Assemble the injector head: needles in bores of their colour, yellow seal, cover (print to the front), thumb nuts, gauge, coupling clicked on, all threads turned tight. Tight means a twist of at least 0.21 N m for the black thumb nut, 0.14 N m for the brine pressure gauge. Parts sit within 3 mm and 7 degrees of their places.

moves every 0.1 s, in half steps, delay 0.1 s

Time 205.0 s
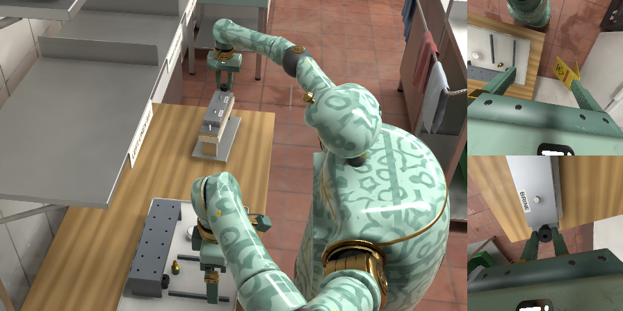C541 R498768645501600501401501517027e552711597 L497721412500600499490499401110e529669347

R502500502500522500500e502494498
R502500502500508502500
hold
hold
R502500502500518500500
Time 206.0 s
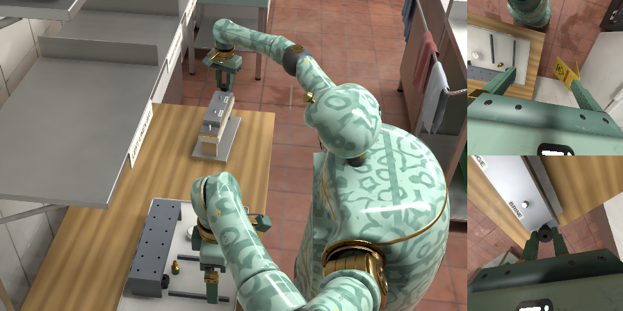C541 R498768646501600501412501547027e552710597 L497721412500600499490499401110e529669347

R502500500500516502500
R502500500500532502500
R504500500500524500500
hold
hold
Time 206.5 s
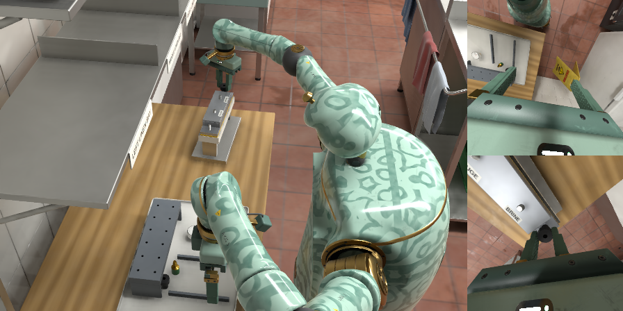C541 R498768646501600501420500560027e552710597 L497721412500600499490499401110e529669347

R504500500500518502500
R504500500500532502500
R504500500500524500500
hold
hold
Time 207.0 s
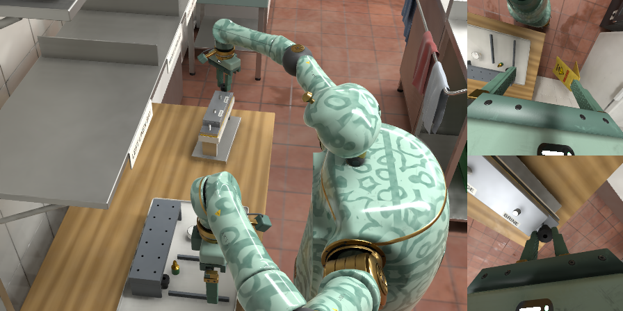C541 R498768646501600501431500573027e552710597 L497721412500600499490499401110e529669347

R504500500500516500500
R504500500500532500500
R504500500500524500500
hold
hold
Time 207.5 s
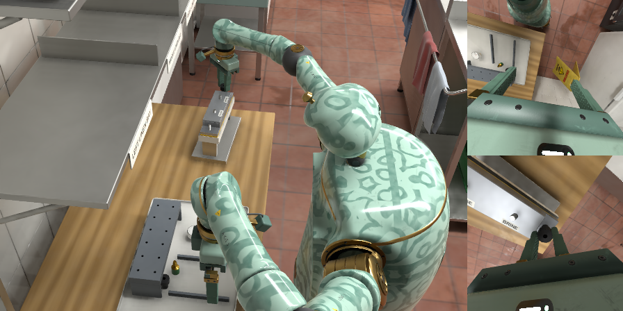C541 R498768646501600501443500582027e552710597 L497721412500600499490499401110e529669347

R504500500500518500500
R504500500500532500500
R504500500500524500500
hold
hold
